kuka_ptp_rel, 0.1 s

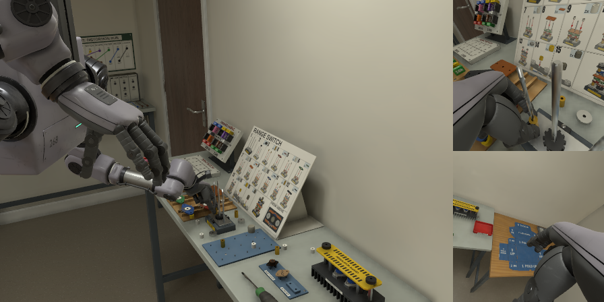R joints 33 99 135 -87 80 -135, 325 -310 514, 0 0 -100, 100 0 0, 96, tips 15 -12 123, 26 105 124, 5 106 125, -16 106 122, -40 102 103. L joints -27 25 106 -17 -66 120, 326 486 44, 40 -6 -91, 2 -100 7, 3, tips 14 -32 125, 21 -57 126, 5 -44 67, -12 -41 59, -27 -39 54. Torso joints 683. Base. Camera 554 -887 752, -12 94 -33, 99 11 -4

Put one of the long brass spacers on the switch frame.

R: PTP_REL {A1 -0.04, A2 0.05, A3 0.00, A4 0.01, A5 -0.06, A6 0.00}
L: GRIP(5.2)
L: SET_thumb({thumb_x 0.0, thumb_y 2.0, thumb_z 0.2})
L: SET_index({index_x 0.1, index_y -1.2, index_z 0.2})
